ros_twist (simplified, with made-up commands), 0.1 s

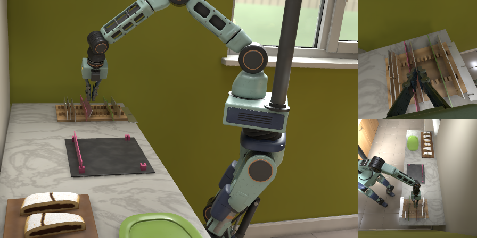R 671 -8 82, 25 -43 -87, -87 -50 -1, 6. Camera -32 1671 567, 18 -94 -30, -97 -21 8

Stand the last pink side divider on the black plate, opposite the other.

twist: {linear: {x: 0.075, y: 0.037, z: -0.007}, angular: {x: 0.00, y: 0.00, z: 0.00}}
gripper: {position: 0.008}
